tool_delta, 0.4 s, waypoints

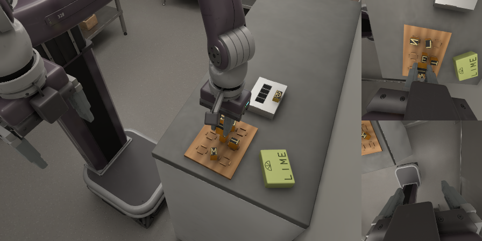R -213 341 238, 0 100 0, -53 0 -85, 94. L 72 501 362, 0 100 -1, 83 -1 -55, 21. Camera 577, -4 79 61, 100 5 0

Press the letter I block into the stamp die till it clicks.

R500499500500500500500 L647526489499501495479
